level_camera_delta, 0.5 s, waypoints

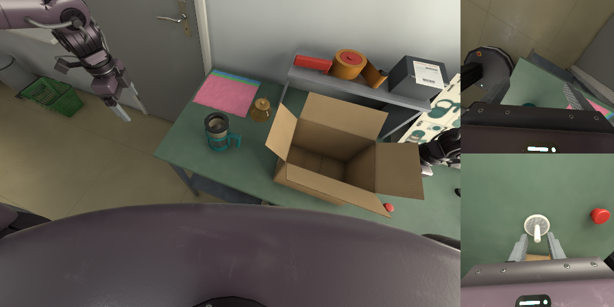R 558 583 230, -22 97 3, -13 0 -99, 36. L -328 412 392, 0 100 0, -5 0 100, 102. Base. Camera 1435, 0 89 46, 100 0 0

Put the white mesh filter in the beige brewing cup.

R498507500500500499464 L500500500 B500500500
